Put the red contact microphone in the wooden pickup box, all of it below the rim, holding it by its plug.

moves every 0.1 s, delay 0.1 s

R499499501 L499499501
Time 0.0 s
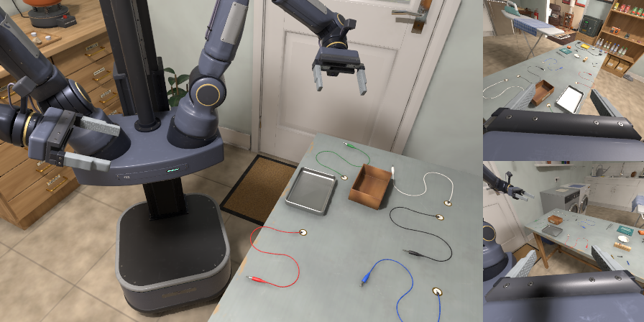C540 R439600379592538511515494401110e355543436 L566610453500538407401487495110e504544490

L498500498
L496500493500499500493
L493501483500498501500
R499500500 L489503474501497502484
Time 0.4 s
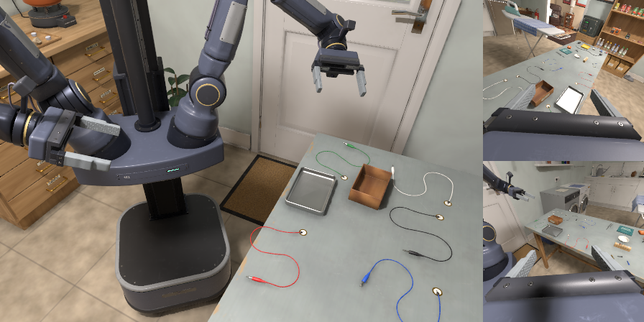C540 R439600379592538511515494401110e355543436 L565611451501538407401487494110e503544490

L486505463501497503500
L482507454501496503481
L480509448502495504500
L479510446502494505490
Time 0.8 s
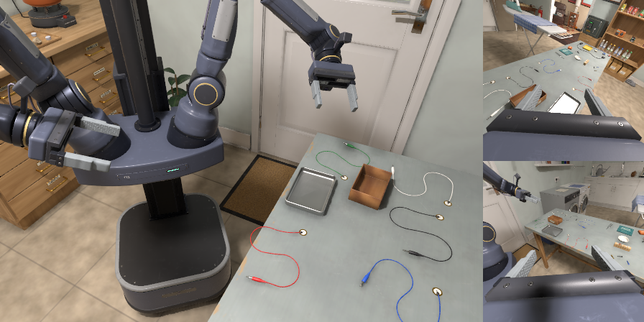C540 R439600379592538511515494401110e355543436 L558614434503539408402482489086e496542490

L477512445503494506500
L476513446504494506491
L476514447504493506500
L476515448505492506490
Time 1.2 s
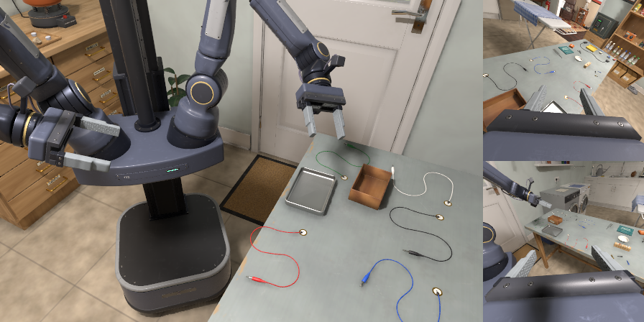C540 R439600379592538511515494401110e355543436 L550618413507544410405476481067e493541492

L474517448507492507500
L474518450509491507490
L475518453510490506500
L476517460510491505500
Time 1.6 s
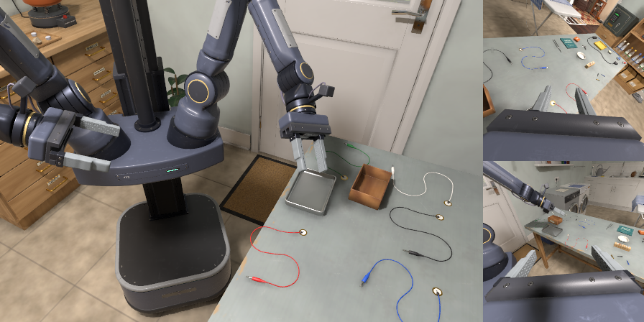C540 R439600379592538511515494401110e355543436 L539626391513553416411469467047e501543490

L477517464510491505490
L475520460512489505500e538520465
L473524459514487504496
L471528460515485503500
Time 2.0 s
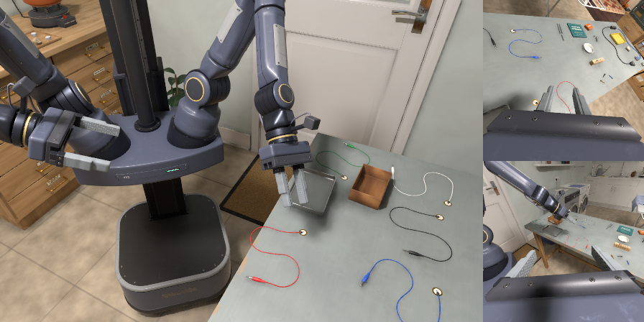C540 R439600379592538511515494401110e355543436 L527635371520569431420471447033e515549479

L470530462517484502500
L472534465518483501500
L474536470517482500500
L480532477514484498500
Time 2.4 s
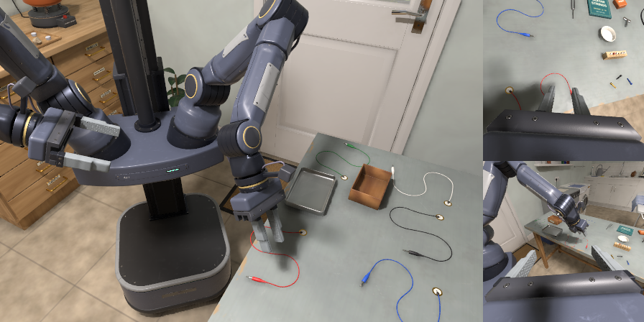C540 R439600379592538511515494401110e355543436 L515650355532584457437485424033e522562450

L485527483511486497500
L492519490508490498500
L495512495505494499500
L499505498
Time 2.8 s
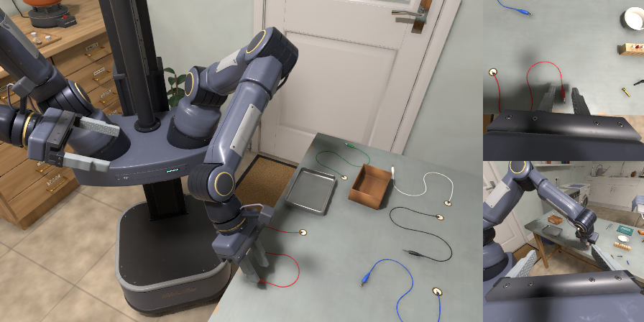C540 R439600379592538511515494401110e355543436 L509660349540588476450498413033e515574428

hold
hold
L500499501
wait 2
L500498501
hold
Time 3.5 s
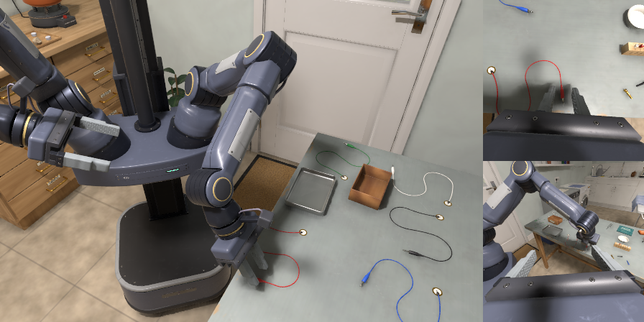C540 R439600379592538511515494401110e355543436 L509661348541588478452500412033e515576426

hold
L500499501
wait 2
L500501501500499500494
L500503501
L500505501
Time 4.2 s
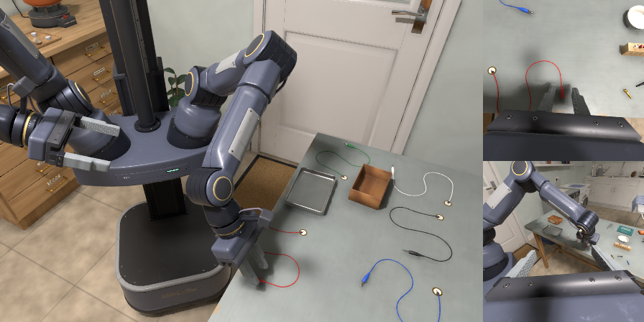C540 R439600379592538511515494401110e355543436 L509661348541588478453500412033e515576426

L500505501
L500505501500499499500
L500505501
L499505501
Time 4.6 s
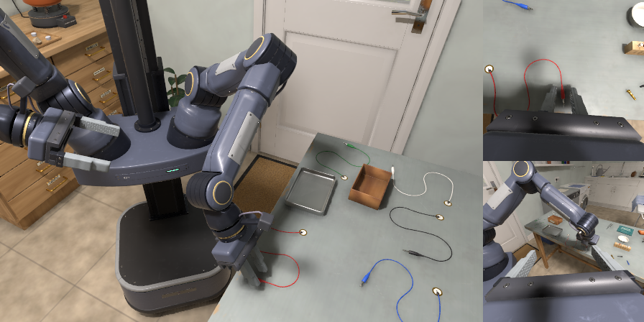C540 R439600379592538511515494401110e355543436 L509663348542588478453500412027e514577425

L500505501
L500505501
L500505501
L499505501
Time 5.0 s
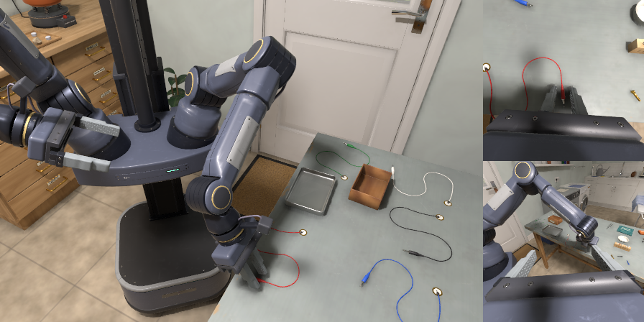C540 R439600379592538511515494401110e355543436 L509666348542588479454501411027e514578424

L500505501
L500499501
hold
hold
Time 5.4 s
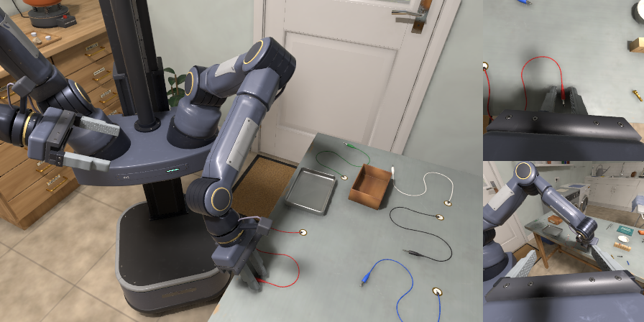C540 R439600379592538511515494401110e355543436 L509667348542588478454500411027e514578424

hold
hold
hold
L500499501499500500474
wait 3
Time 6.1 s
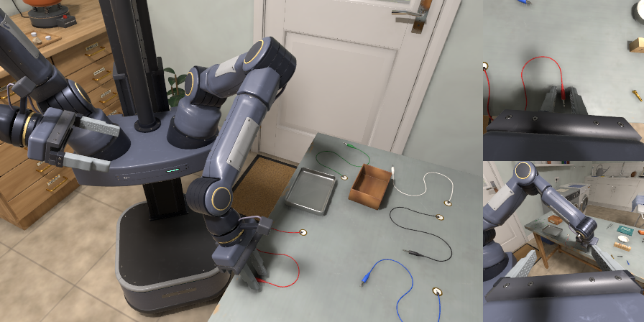C540 R439600379592538511515494401110e355543436 L509667348542588478454500411027e514578424

L499499500
hold
hold
L500499501
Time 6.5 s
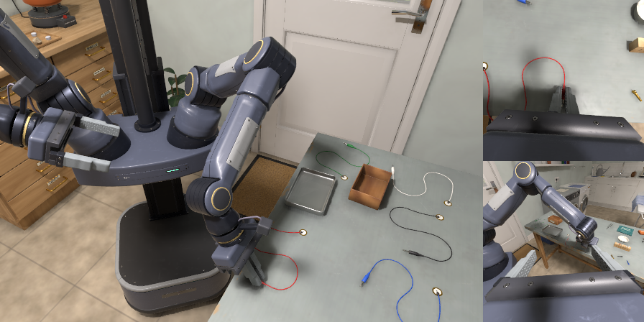C540 R439600379592538511515494401110e355543436 L509667348542588478454500411007e514578424

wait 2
L502493505
L504484509
L506471513499499500500
L507459515499498500500
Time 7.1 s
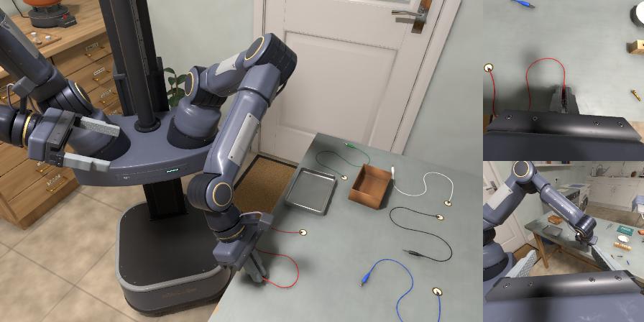C540 R439600379592538511515494401110e355543436 L510664350542588478454500411007e515576426

L509448517498496500500
L510442519497494500500
L510440521495492501500
L511440522494491501500
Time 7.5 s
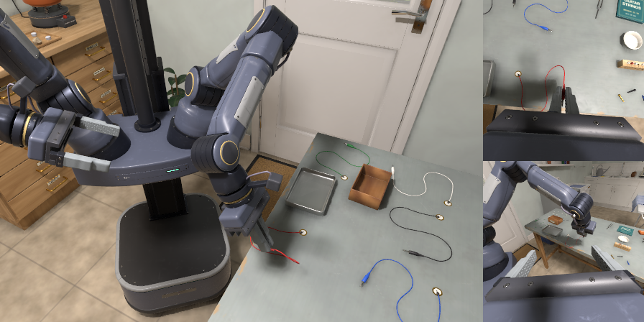C540 R439600379592538511515494401110e355543436 L514643356543587477458497409007e515564438

L512441522494490501500
L513440523494490501500
L514439523494490501500
L514441523494490501500
